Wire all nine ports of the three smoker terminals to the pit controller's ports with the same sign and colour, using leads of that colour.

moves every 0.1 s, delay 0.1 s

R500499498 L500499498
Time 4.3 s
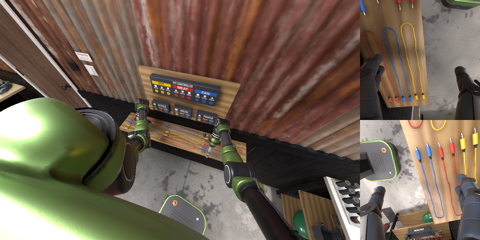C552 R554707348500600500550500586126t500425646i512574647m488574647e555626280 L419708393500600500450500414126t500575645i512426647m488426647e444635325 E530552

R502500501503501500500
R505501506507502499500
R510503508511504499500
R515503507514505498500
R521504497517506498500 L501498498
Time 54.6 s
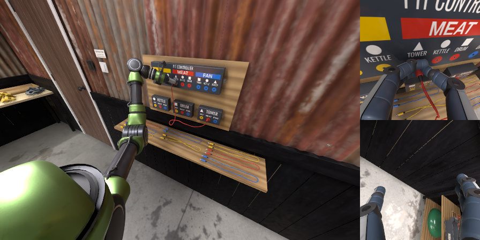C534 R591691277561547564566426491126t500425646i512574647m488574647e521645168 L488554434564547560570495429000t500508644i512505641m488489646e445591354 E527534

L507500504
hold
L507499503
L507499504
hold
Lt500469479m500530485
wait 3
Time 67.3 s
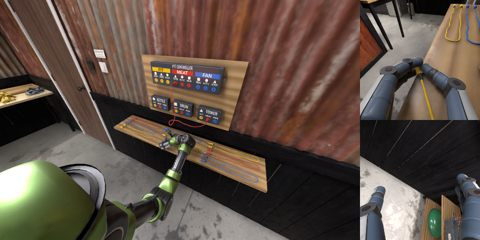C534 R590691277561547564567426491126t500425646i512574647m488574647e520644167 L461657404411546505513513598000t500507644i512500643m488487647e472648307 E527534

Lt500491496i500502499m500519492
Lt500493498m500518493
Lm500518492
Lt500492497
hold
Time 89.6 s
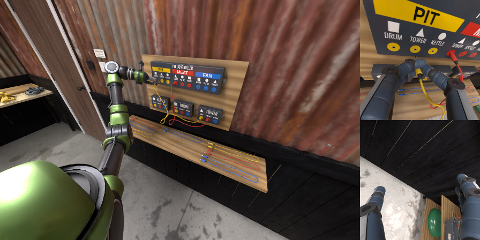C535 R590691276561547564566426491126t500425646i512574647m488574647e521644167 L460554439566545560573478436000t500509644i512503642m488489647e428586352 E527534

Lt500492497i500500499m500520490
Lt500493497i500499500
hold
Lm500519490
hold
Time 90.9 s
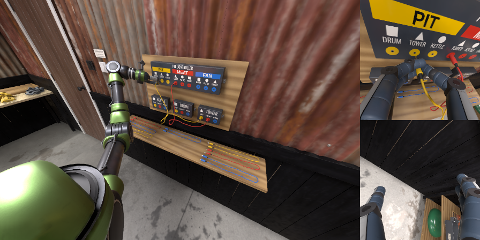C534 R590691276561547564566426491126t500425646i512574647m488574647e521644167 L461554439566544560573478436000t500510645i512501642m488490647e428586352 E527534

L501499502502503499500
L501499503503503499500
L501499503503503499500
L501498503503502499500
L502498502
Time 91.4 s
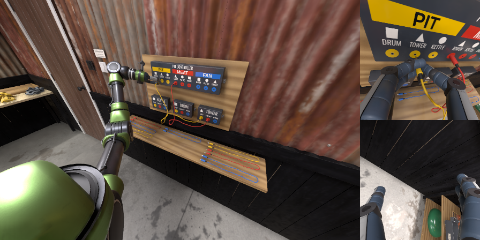C534 R590691276561547564566426491126t500425646i512574647m488574647e521644167 L461554441569542559571479433000t500510645i512501642m488490647e428585352 E527534

L502498502
L503499502
L503499503
L503499503
Lt500487495i500503499m500520490
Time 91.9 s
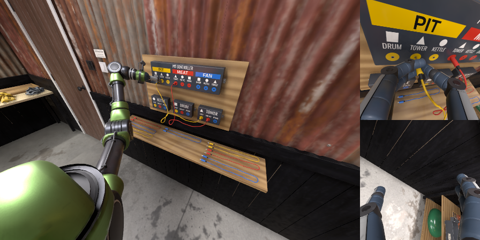C534 R591691276561547564566426491126t500425646i512574647m488574647e521644168 L462554443570541559570479432000t500511645i512501642m488490646e429583353 E527534

Lt500484493i500505498m500522489
Lt500481491i500507496m500524487
Lt500478489i500508495m500526486
Lt500476487i500510494m500528484
Lt500475486i500510494m500529483
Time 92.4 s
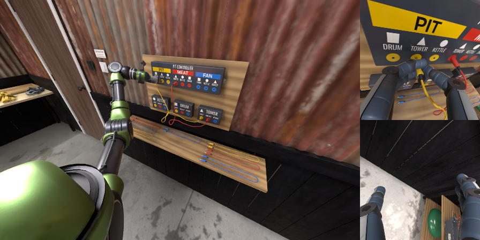C534 R591691277561547564566426491126t500425646i512574647m488574647e521645168 L462554443570541559570479432000t500510645i512504641m488491646e429582353 E527534

L502500499
L501500496
L499499494
L498499493
L498498493t500481491i500505497m500526486
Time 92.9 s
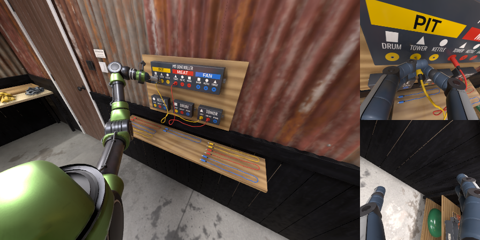C535 R590691276561547564566426491126t500425646i512574647m488574647e521644167 L461554442570541559570479432000t500509644i512505641m488490646e428584352 E527534

Lt500487495i500501500m500522489
Lt500492497i500497501m500518491
Lt500491497
hold
hold
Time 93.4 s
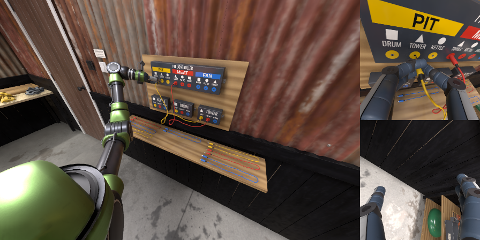C534 R590691276561547564566426491126t500425646i512574647m488574647e521644167 L461554441570541559570479432000t500511645i512502642m488490646e428585352 E527534

L500499499
L501500500
L501500501
L502500502
L503499502
L503499502
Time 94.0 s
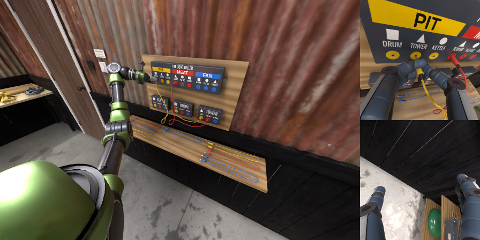C534 R590691276561547564566426491126t500425646i512574647m488574647e521644167 L461554442570541559570479432000t500511645i512502642m488490646e428584352 E527534

L503498502
L502498502
L502498501
Lt500488495i500501500
Lt500484493i500503499m500520490
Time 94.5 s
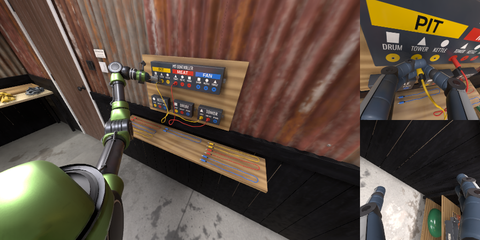C534 R590691276561547564566426491126t500425646i512574647m488574647e521644167 L462554443570541559570479432000t500511645i512502642m488491646e429582353 E527534

Lt500482491i500505497m500522488
Lt500479489i500507496m500524487
Lt500477487i500508495m500527485
L502499500t500472484i500512493m500531482
L504499502t500471482i500513492m500532480
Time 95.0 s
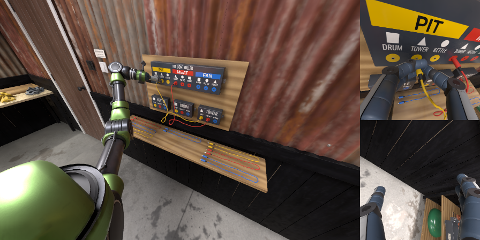C534 R591691276561547564566426491126t500425646i512574647m488574647e521644167 L462554443570541559570479432000t500509644i512504641m488490646e429582353 E527534

L507499504m500533480
L508500505
L508500505
L506500504
L507500504
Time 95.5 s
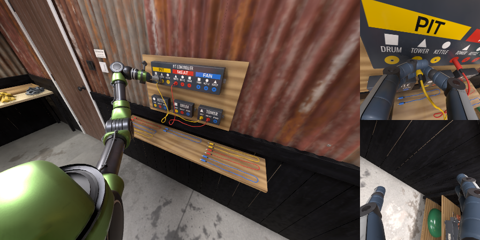C534 R591691277561547564566426491126t500425646i512574647m488574647e521644168 L463554445570541559570479432000t500509644i512506640m488490646e430581353 E527534

L507500505500500500500
hold
hold
hold
hold
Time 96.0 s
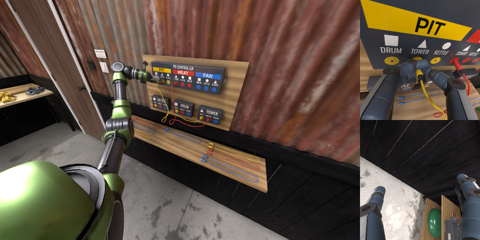C534 R591691277561547564566426491126t500425646i512574647m488574647e521645168 L464554445569542559570479432000t500509644i512506640m488490646e431581354 E527534

hold
L507500505
hold
L507499505
Lt500469478m500529484
hold
L507501505
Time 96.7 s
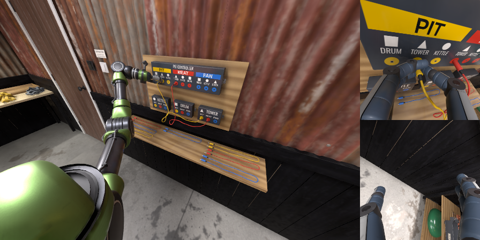C534 R591691277561547564566426491126t500425646i512574647m488574647e521645168 L464554446569542559570479432000t500508643i512506640m488489646e431580354 E527534

Lt500471480m500531483
hold
L506500503
L506499503
L506499504
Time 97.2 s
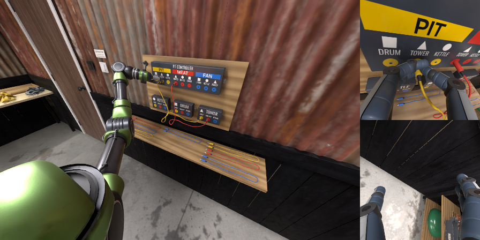C534 R591691277561547564566426491126t500425646i512574647m488574647e521645168 L464554446569542559570479432000t500507642i512506640m488489646e431580354 E527534

hold
hold
L505499505
hold
hold
hold
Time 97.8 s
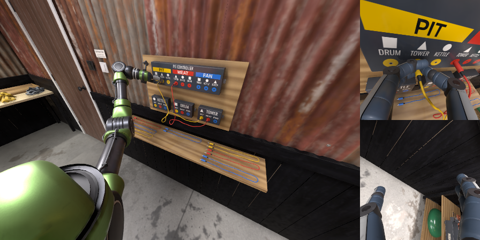C534 R591691277561547564566426491126t500425646i512574647m488574647e521645168 L465554446569542559570479432000t500507642i512506640m488489646e431579354 E527534

L501499500
L501498499
L499498498
L498497496
hold
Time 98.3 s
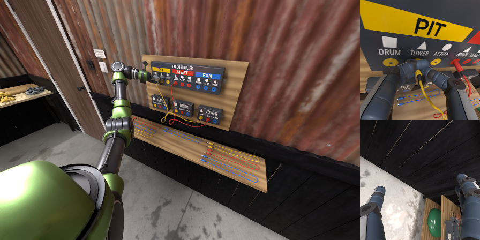C534 R591691277561547564566426491126t500425646i512574647m488574647e521644168 L464554445569542559570479432000t500507643i512506640m488489647e430580353 E527534

hold
hold
Lt500477487i500509495m500525489
L499497496t500492496i500503498m500509497
L498498496t500501500i500499500m500499500
L497497494t500502499i500498500m500498499
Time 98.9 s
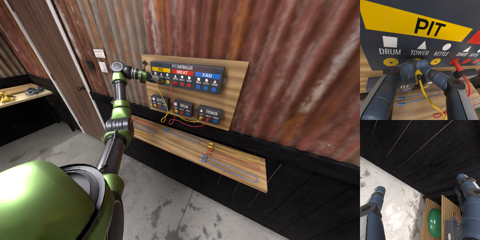C535 R590691276561547564566426491126t500425646i512574647m488574647e521644167 L463554445569541559570479432000t500508643i512505640m488488648e430581353 E527534

L491494488t500502499i500497500m500497499
L484491480t500501499i500496500m500498499
L476490470500499501500t500499500i500496501m500498500
L473492463500496501500t500502501i500488504m500499500
L478503460499490503500t500504502i500485506
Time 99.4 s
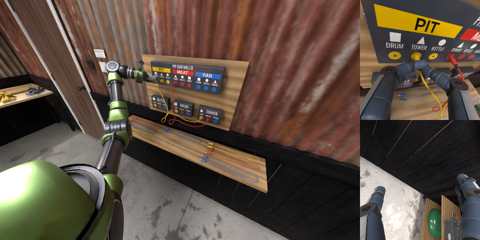C534 R590691276561547564566426491126t500425646i512574647m488574647e521644167 L457551438569541560571480432000t500510643i512503639m488484647e425586351 E527534

L486515461497484505500t500505502i500486506
L494525463497480506500t500504502i500491504
L497528464496478507500i500495502
L497530465497478507500i500497501
L498532467497478507500t500501500
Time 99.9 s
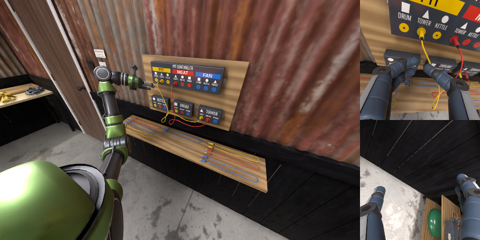C534 R590691276561547564566426491126t500425646i512574647m488574647e521644167 L451560423548549573587484454013t500516645i512486646m488484647e425608343 E527534

L498537471498478508500
L500541475498478509500i500499500
L501547480498479511500
L502553485499480512500
L503557489499480513500
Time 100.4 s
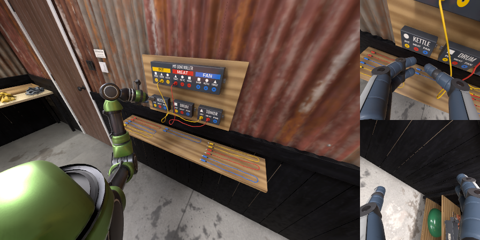C534 R590691277561547564566426491126t500425646i512574647m488574647e521644168 L450578413515555582599495485015t500516645i512485647m488484647e435628333 E527534

L503560491499480514500
L503561492499481514500
L503561493500481514500
L503561493500481514500
L503561493500480515500
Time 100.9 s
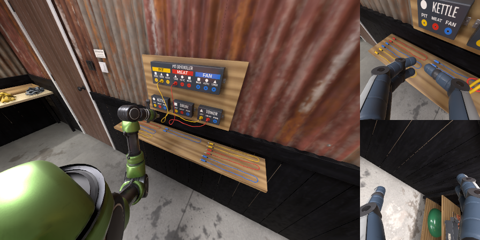C534 R590691277561547564566426491126t500425646i512574647m488574647e521644167 L450602410484556581599513511015t500516645i512485647m488484647e446642319 E527534

L503562493500480515500
L504562494500480514500
L505562497500480514500
L508559502500479512500
L517552515500479509500
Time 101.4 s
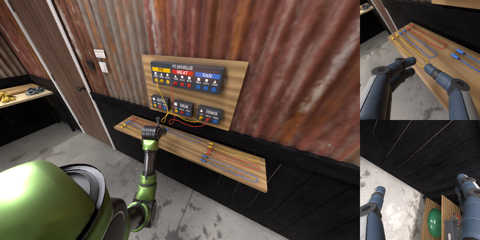C534 R590691277561547564566426491126t500425646i512574647m488574647e521645168 L451631408447548570584534541015t500516645i512485647m488484647e457655296 E527534

L527542529500479505500
L537529543500481500500
L541517550501483496500
L541508551501485494500
L537504548501487494500
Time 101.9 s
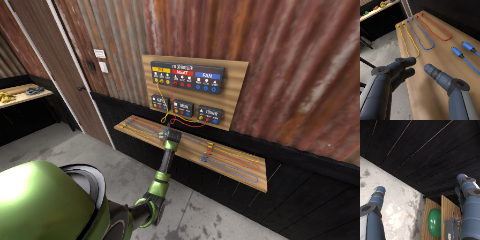C534 R590691277561547564567426491126t500425646i512574647m488574647e521644167 L463647422427546551568538563015t500516645i512485647m488484647e468647310 E527534

L530502540501490494500
L523501530501492495500
L513499517
hold
L501499501
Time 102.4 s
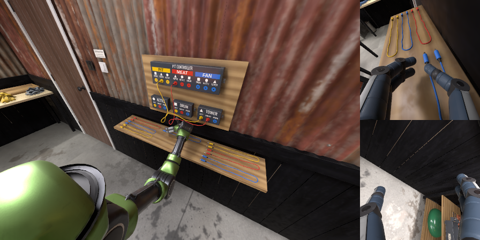C534 R590691276561547564567426491126t500425646i512574647m488574647e520644167 L474648436424550541560533572015t500516645i512485647m488484647e475636323 E527534

hold
hold
hold
hold
L499499500
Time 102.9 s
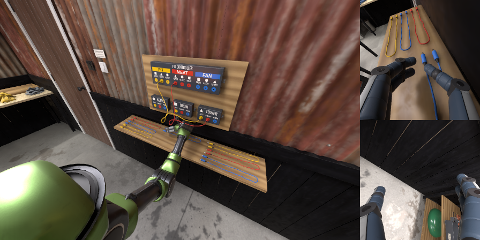C534 R590691276561547564566426491126t500425646i512574647m488574647e520644167 L474648437424550541561533572015t500516645i512485647m488484647e475636323 E527534

hold
hold
hold
hold
L494503505m500501500
L488506510500499500500t500495499i500504499m500505499
